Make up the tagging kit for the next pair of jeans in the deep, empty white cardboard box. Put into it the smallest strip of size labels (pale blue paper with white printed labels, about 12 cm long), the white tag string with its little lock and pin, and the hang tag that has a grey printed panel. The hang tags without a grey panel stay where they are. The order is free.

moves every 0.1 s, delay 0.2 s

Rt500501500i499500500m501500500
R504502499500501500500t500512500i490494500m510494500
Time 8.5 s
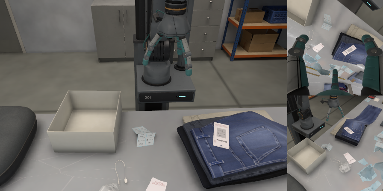C536 R524576401500600500600500504142t500418647i571541647m429541647e521513480

R511506496500503500500
R522512493500505500500t500511499i491495499m509495499
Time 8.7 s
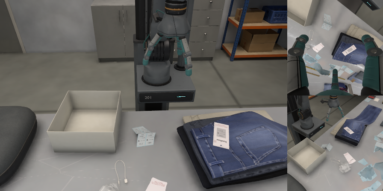C536 R524577401500600500600500504141t500421647i568539647m432539647e521513480

R532517489500507500500t500507499i491495499m509495499
R542523486500507500500t500506500i490495500m510495500
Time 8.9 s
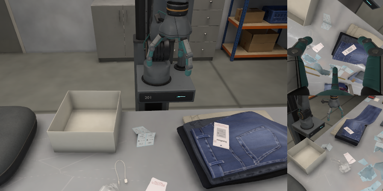C536 R527578400500600500600500502124t500430647i561535647m439535647e521514479

R549528483500507500500t500505500i490494500m510494500
R555531481500507500500t500506500i489494500m511494500
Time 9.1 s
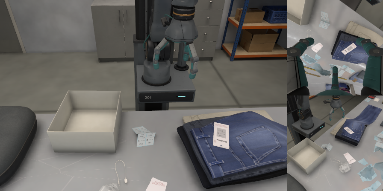C536 R533581398500600500600500498113t500434646i555532646m445532646e523514476

R558534480500507499500t500507500i491495500m509495500
R558536481500507499500t500508500i496497500m504497500
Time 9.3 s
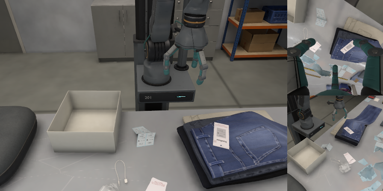C536 R541586395499600500600501494101t500438647i549528647m451528647e526516472

R556539481499507499500t500508500i497498500m503498500
R553542482499507499500t500501500i499499500m501499500
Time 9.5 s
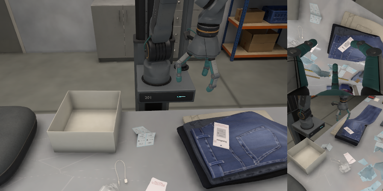C536 R551592392499600501599501490091t500442647i545526647m455526647e529518466

R550546483499507499500t500504500i488493499m512493499
R545551485500507499500i499500500m501500500
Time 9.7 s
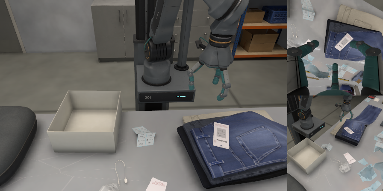C536 R559598389499600500599501486088t500446647i544525647m456525647e534520461

R539555487500507499500t500505500
R530556490500507499500
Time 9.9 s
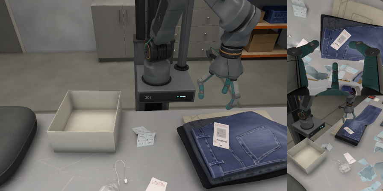C536 R567606386500600500598500482078t500448647i538522646m462522646e538523456

R520553494499507500500t500501500
R512545497499507500500
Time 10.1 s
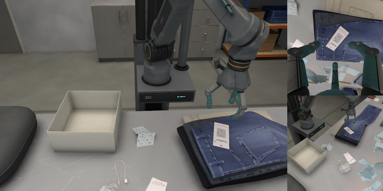C536 R573615384500600501598500478082t500450647i542525647m458525647e542527452

R506535499499507500500i501500500m499500500
R502523500
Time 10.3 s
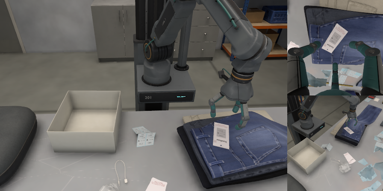C536 R575623384499600500597501475083t500450647i543525647m457525647e544530449

R500513500500503499500
hold
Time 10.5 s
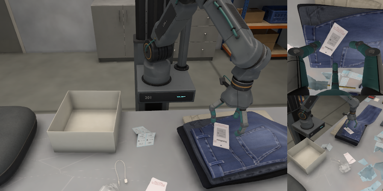C536 R576628383500600500596501471084t500450647i543525647m457525647e545531447

hold
R499499501
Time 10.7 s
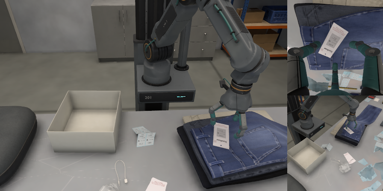C536 R576630383500600500596500470084t500450647i543525647m457525647e546531447

hold
hold
hold
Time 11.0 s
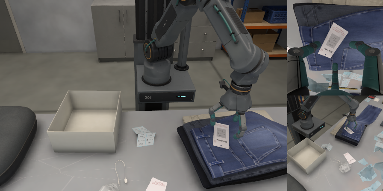C536 R576630383500600500595500470084t500450647i543525647m457525647e545531447

hold
R499498501
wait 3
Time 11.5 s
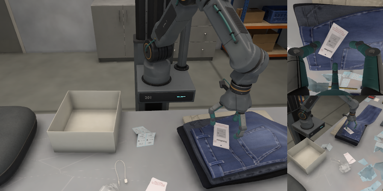C536 R576629383500600500595500470084t500450647i543525647m457525647e545531447

R499500500
R499507500
R499515499
R499522499
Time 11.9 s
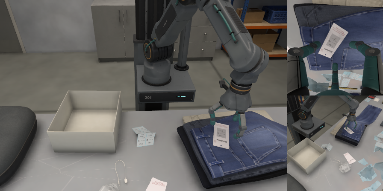C536 R576629383500600500595500470084t500450647i543525647m457525647e545531447

R499526499499500500500
R499524500
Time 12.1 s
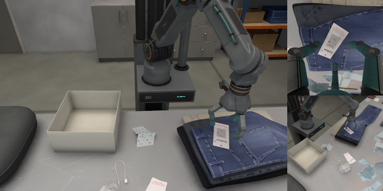C536 R576632383500600500595500470084t500450647i543525647m457525647e546532445

R499519500
R499511501
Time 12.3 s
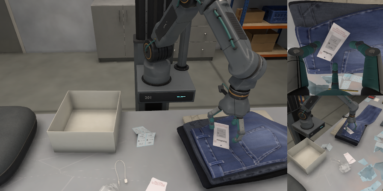C536 R576636383500600500595500470084t500450647i543525647m457525647e547534444

hold
hold
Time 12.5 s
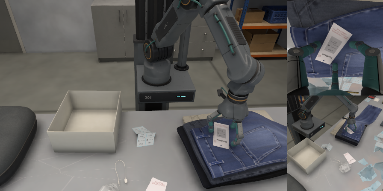C536 R576640383500600500595500470084t500450647i543525647m457525647e547535443

hold
Rt500506500i495497500m505497500
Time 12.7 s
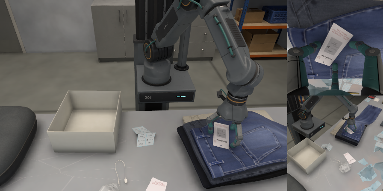C536 R576640383500600500595500470084t500450647i543525647m457525647e547535443

R499501500t500512500i490494500m510494500
Rt500512500i490494500m510494500
Rt500512500i490494500m510494500
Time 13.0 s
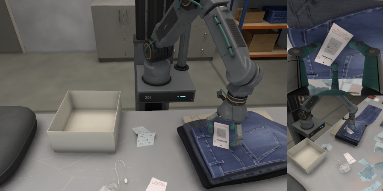C536 R576640383500600500595500470081t500452647i542524647m458524647e547535443

Rt500502500i498498500m502499500
Rt500506499i493496499m507496499
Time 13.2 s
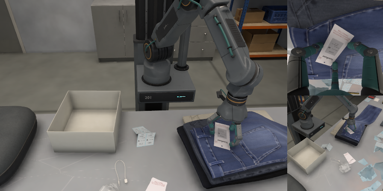C536 R576640383500600499595500470068t500458647i536521647m463521647e547535443

Rt500507498i491495498m509495498
hold
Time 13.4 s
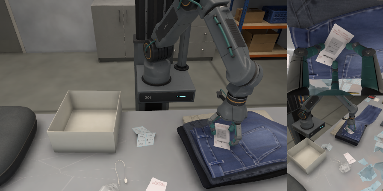C536 R576640383500600499595500470063t500461647i535520647m465520647e547535443

Rt500505499i493496498m507496498
Rt500506499i495496499m506495499
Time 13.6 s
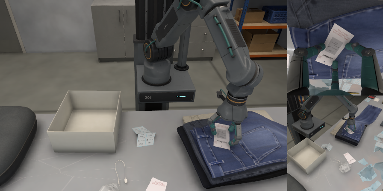C536 R576640383500600499595500470056t500464646i530518646m469519646e547535443

hold
hold
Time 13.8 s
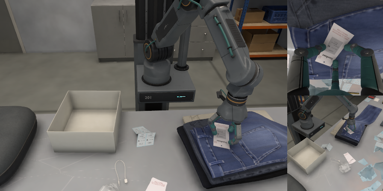C536 R576640383500600499595500470054t500464646i529518646m471519646e547535443

hold
R500498501
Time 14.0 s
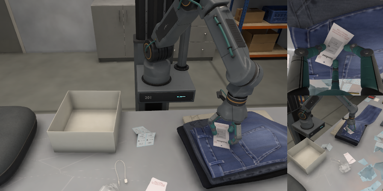C536 R576641383500600499595500470053t500464646i528518646m471518646e547535443

R500496501
R500492501
R499487500499500500500t500507499i495496499m505495499
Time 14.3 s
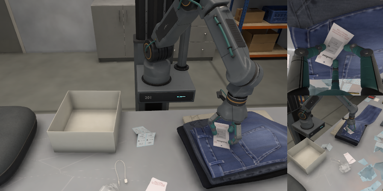C536 R576640383500600499595500470053t500464646i528518646m471518646e547535443

R498479501
R495471502
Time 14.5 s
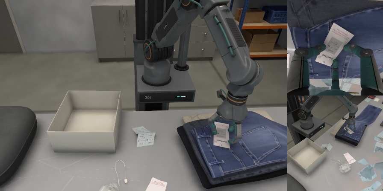C536 R576639383500600500595500470052t500464646i528517646m472518646e547534444

R484464505
R471463508500499500500
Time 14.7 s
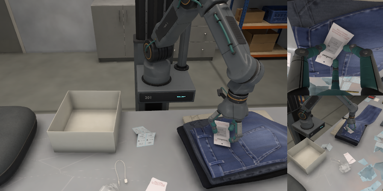C536 R576636383500600499595500470051t500464647i526517646m473518646e546532445

R455469512501497500500
R443479515501496500500
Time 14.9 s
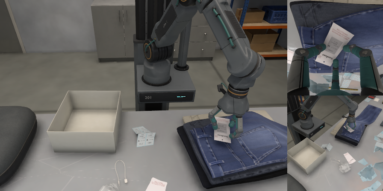C536 R573631384500600498595499470051t500464647i526517646m473518646e543529448

R436489518501496500500
R432495519500496501500
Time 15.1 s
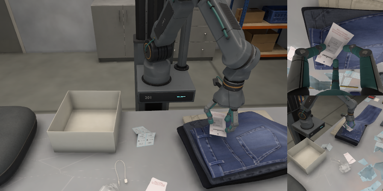C536 R566626386500600499596499472051t500464647i526517646m473518646e538526452

R431498519500496501500
R430499520500495501500
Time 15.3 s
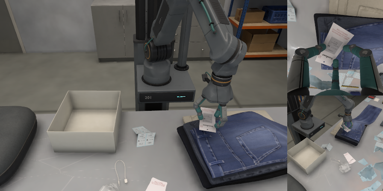C536 R556624388501600499597499474051t500464647i526517646m473518646e533523456

R431499520500495501500
R431499520500495501500
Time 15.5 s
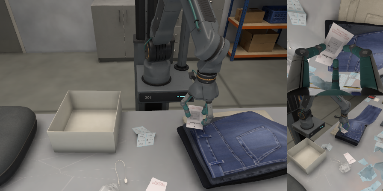C536 R545624391500600499597499476051t500464647i526517646m473518646e528521459

R431499519500495501500
R431499519501495500500
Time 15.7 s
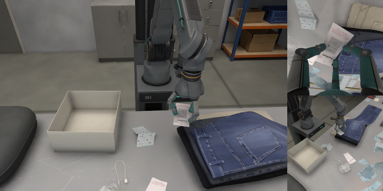C536 R534624394500600499598499479050t500464647i526517646m473518646e524519462

R431500519501495500500
R431499519501496501500
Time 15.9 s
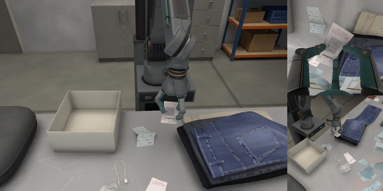C536 R523624397500600499598499482050t500465647i526517646m473518646e520518464

R431499519500496501500i499497499
R431499519500496501500t500506498
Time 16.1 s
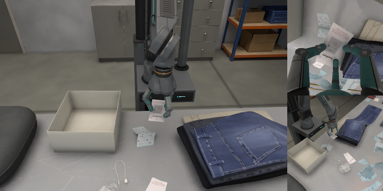C536 R513624400501600499599499485050t500465647i526517646m473518646e516517466

R431500519500495501500m502496499
R431500519500495501500
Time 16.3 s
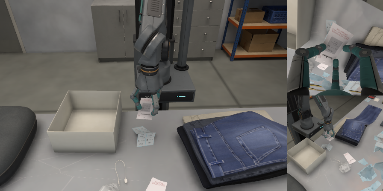C536 R502624403501600499599499487050t500465647i526517646m473518646e512517468

R431500519500495501500m503496498
R431501519500495501500i498497499
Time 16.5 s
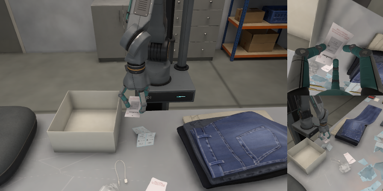C536 R491624406501600499599499489050t500465646i526517646m473518646e509517469

R434509518501495501500
R439520517501496501500t500507499
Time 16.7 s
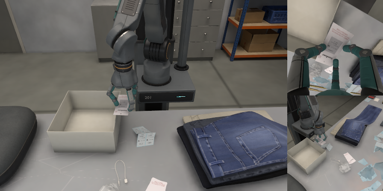C536 R480624409501600499600499492050t500465646i526517646m473518646e505517469

R452537513501496501500
R467552509500496501500
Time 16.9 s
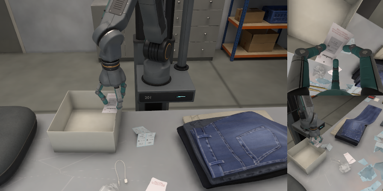C536 R469625412501600499600499495049t500465646i526517645m473518646e500519468

R482561505
R492564503
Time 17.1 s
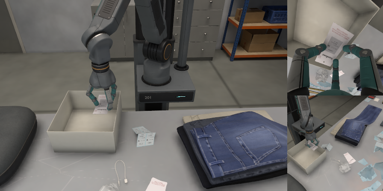C536 R461631414500600500600500497049t500465647i526517645m473518646e495521465

R497559501
R500551501
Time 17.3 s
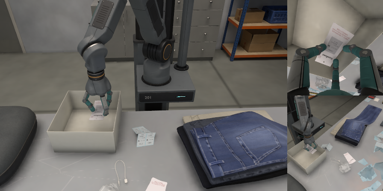C536 R459641415500600500600500499049t500465647i525517645m474518645e490525460

R500539500t500505499i499497500m501496500
R501527500i500497500
